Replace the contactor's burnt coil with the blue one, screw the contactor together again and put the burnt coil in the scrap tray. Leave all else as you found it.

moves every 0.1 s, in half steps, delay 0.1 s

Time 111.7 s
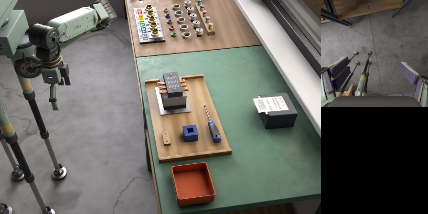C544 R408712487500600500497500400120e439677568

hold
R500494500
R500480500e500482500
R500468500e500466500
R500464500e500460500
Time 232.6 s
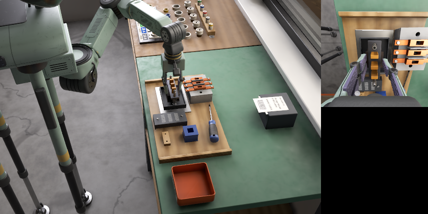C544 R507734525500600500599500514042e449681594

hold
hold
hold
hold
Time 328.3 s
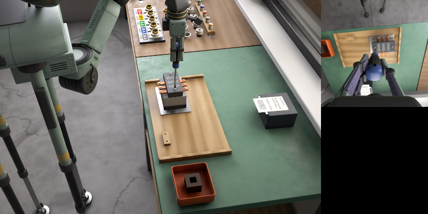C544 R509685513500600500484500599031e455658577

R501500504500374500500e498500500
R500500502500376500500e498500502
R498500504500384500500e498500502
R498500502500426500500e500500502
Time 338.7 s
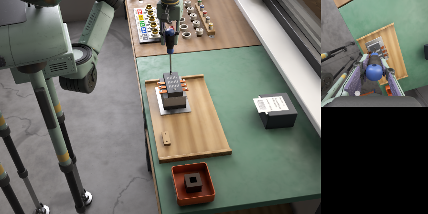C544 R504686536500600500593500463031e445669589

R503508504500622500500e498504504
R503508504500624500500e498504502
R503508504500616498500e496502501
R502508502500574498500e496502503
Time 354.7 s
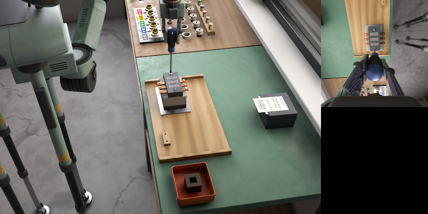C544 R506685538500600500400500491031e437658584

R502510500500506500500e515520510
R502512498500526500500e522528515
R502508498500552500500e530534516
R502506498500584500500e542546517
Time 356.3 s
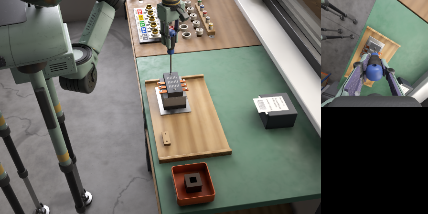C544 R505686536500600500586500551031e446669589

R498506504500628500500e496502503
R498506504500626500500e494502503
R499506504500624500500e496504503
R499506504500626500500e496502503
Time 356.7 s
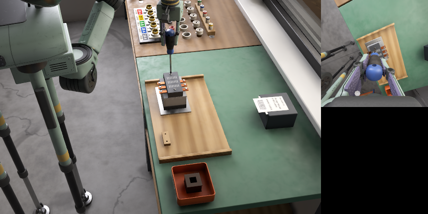C544 R504687536500600500589500453031e445669589

R501506504500624500500e496502503
R501506504500628500500e496502501
R501506504500616500500e496502501
R502506502500576500500
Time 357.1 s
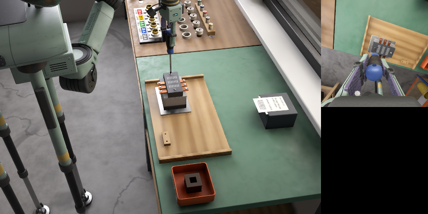C544 R504687537500600500531500405031e445669589

R502506502500532500500e498502502
hold
hold
R500500500
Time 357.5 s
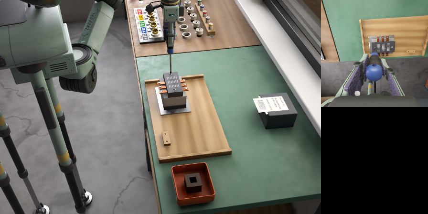C544 R505687537500600500508500400031e445669589

R500494500
R500490500e494490497
R500490500500496500500e491484495
R500494500500474500500
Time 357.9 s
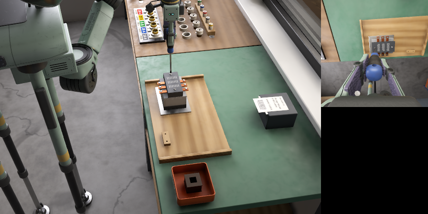C544 R505685537500600500509500400031e444667589

R500498498500448500500
R498500498500416500500
R499500496500392498500
R499500496500380498500e472468484
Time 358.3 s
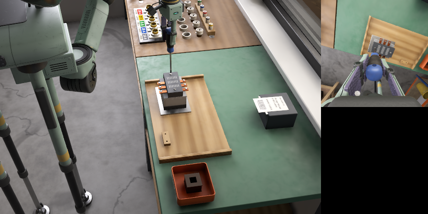C544 R504685537500600500551500414031e439662587

R501498496500376500500e495492495
R502500496498378500500e506502501
R502500496498378500500e506502499
R502500496500374500500e506502499
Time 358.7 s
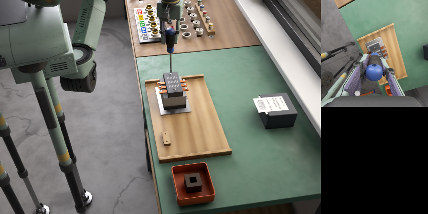C544 R505685536500600500599500485031e436658585

R504500499500374500500e506500499
R506500499500376500500e506500499
R504500499500376500500e506500499
R504500501500374500500e504500499
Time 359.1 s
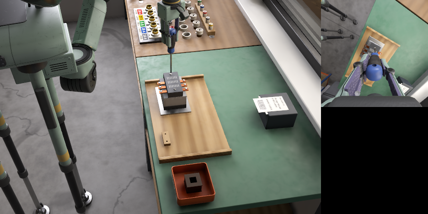C544 R506685536500600500573500568031e437658584

R504498502500374500500e504500501
R504500502500376500500e502502500
R504500502500374500500e502500500
R501500504500376500500e500500500
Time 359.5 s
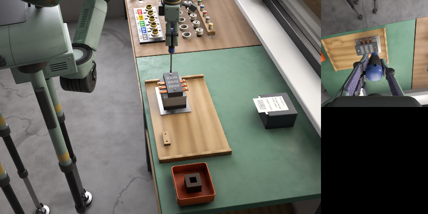C544 R506685536500600500481500598031e438658584

R501498504500376500500e498500502
R499500504500376500500e498502502
R499500504500376500500e498502502
R498500504500376500500e496500501
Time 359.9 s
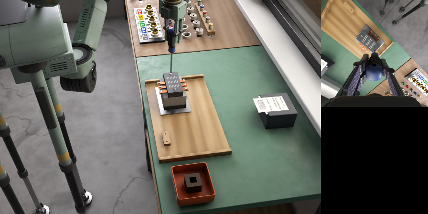C544 R507685537500600500417500556031e438658584

R498498504500382500500e496500501
R498498502500424500500
Re498500500
R500500500
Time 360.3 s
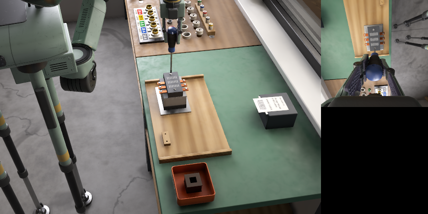C544 R506685538500600500400500493031e437658584

R500500500500500500500
hold
R500500500
R500506500e505510507
R498510500500502500500e511520511
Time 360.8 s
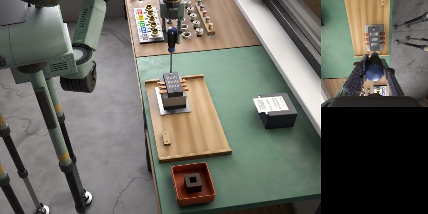C544 R506685538500600500400500492031e437659585

R500510500500524500500e518526514
R500508500500552500500e528534516
R502506498500584500500e542548517
R502506496500608500500e543546514
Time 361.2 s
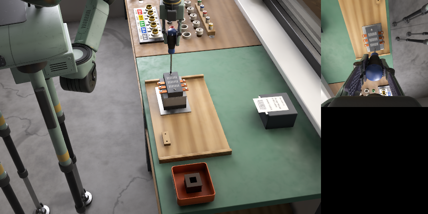C544 R506687537500600500400500510031e441663587

R502506496500624500500e527528508
R501506496500624500500e510510503
R501506496500626500500e502506502
R500506498500624500500e502504502
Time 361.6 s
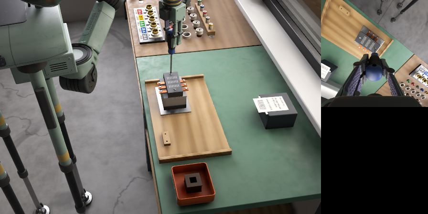C544 R506687536500600500450500586031e447669589

R498506498500624500500e500504502
R498506498500624500500e498502502
R498506498500624500500e498502502
R498506500500626500500e498502502
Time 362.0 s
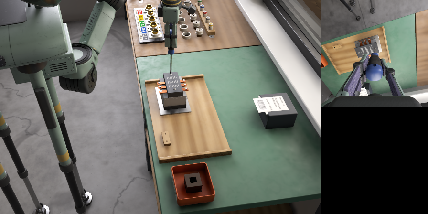C544 R506687536500600500524500597031e447669589

R496506499500626500500e496502503
R496506501500626500500e496502503
R496506501500626500500e496502503
R498506502500624500500e496502501
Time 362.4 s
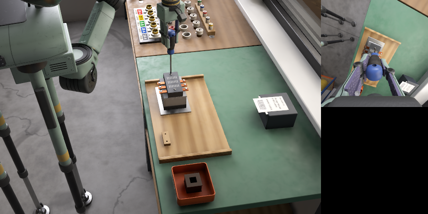C544 R505687536500600500595500530031e446669589

R498506502502624500500e496502501
R499506504500626500500e496502501
R499506506500626500500e496502503
R501506506500628500500e496502503
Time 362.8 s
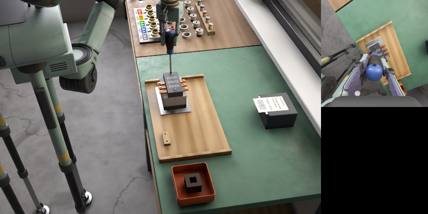C544 R504687536500600500589500455031e445669589

R501506504500626500500e496500501
R501506504502618500500e498502502
R502506502500576500500e498502502
hold
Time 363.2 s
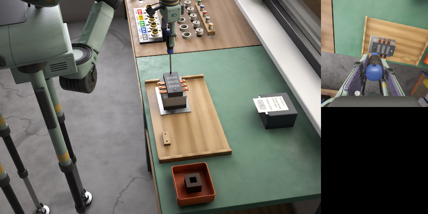C544 R504687537500600500522500402031e445669589

hold
hold
R500500500
R500496500e494490497
R500492500e495488495
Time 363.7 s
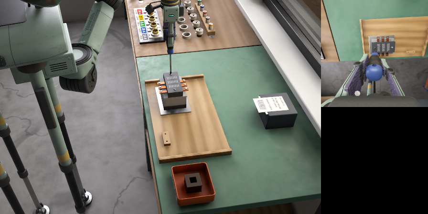C544 R505687537500600500509500400031e444668589

R500490500500496500500e495488495
R500494498500476500500e487482492
R498498498500448500500
R498500498500416500500
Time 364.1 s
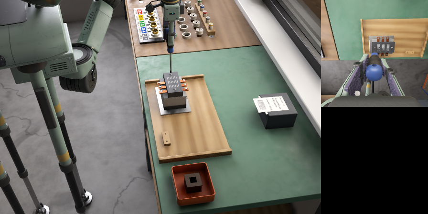C544 R505685537500600500516500401031e443666588

R499498496500390500500
R501498496500380500500e474466483
R501498496500376500500e495492495
R504502497500374500500e506504501
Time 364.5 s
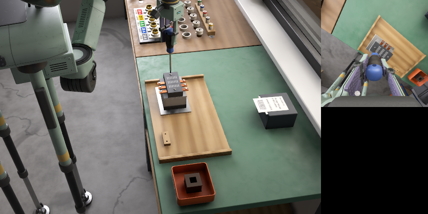C544 R504685536500600500577500436031e435658584

R504500497500376500500e506502501
R504498497500376500500e504500501
R504500499500374500500e502500500
R504502501500378500500e502502500
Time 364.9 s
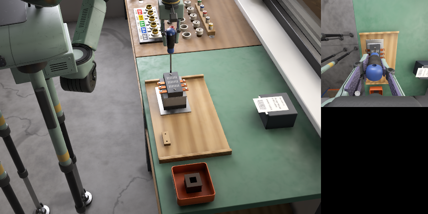C544 R505685536500600500598500521031e437658584

R504500501500374500500e504502501
R504498502500376500500e502502500
R504498502500374500500e502500500
R502500502500378500500e500500500
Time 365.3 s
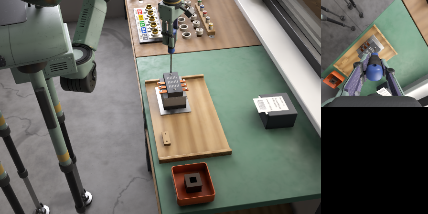C544 R506685536500600500535500594031e437658584

R502500502500378500500e500500500
R501500504500376500500e500502500
R501500504500374500500e500502502
R499500504500378500500e498500502
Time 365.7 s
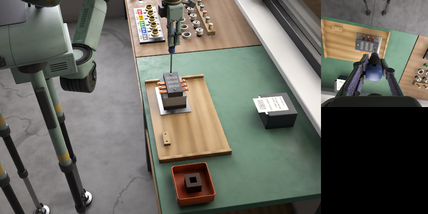C544 R506685536500600500458500591031e437658584

R498500504500376500500e496498501
R498500504500374500500e496500499
R498498504500382500500e498500500
R498498502500426500500e498500500
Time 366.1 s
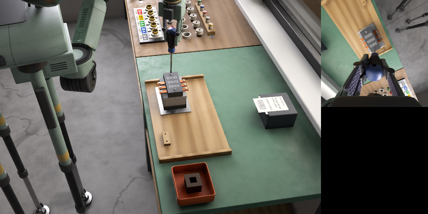C544 R506685537500600500403500525031e437658585

R498498500500472500500
hold
R500500500
R500502500
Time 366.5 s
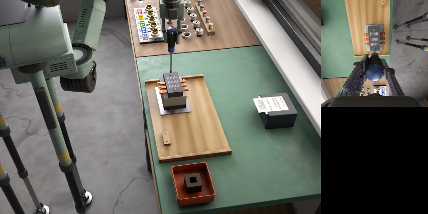C544 R506685538500600500400500492031e436658584

R500506500e509510507
R502510500500504500500e517520512
R502512500500526502500e522530515
R502510500500552502500e528536516
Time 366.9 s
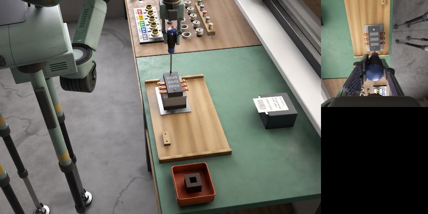C544 R506687538500600500400500495031e439661586

R502506498500584500500e542548517
R502508496500608500500e542546515
R502508496500624500500e527528508
R501508496500624500500e508510503
